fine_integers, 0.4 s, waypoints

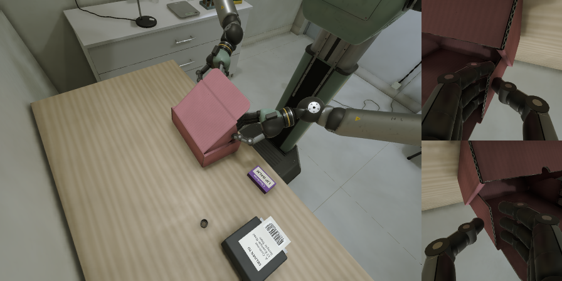R 499 -156 130, 83 37 -41, -31 93 21, 20, tips 0 -20 145, 23 18 146, 0 18 146, -23 18 147. L 544 60 117, 80 -45 -40, 41 89 -20, 0, tips 0 7 143, 23 -5 146, 0 -7 147, -23 -8 147. Base. Camera 880 279 625, -41 -39 -82, -78 62 10
49932,-15604,12987,-1963,20120,4170,2015,0,-1979,14458,2303,1795,14636,0,1806,14642,-2303,1828,14679,54416,6050,11737,3004,19927,-4719,0,0,744,14302,2303,-547,14618,0,-669,14652,-2303,-792,14672,0,0,0

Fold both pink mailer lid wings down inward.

48128,-19903,14553,-2029,20206,4262,1985,0,-1949,14418,2303,1852,14649,0,1863,14658,-2303,1814,14684,54425,6062,11740,2987,19875,-4737,0,0,-1556,13002,2303,809,13963,0,978,13821,-2303,1308,13472,5,-7,-4
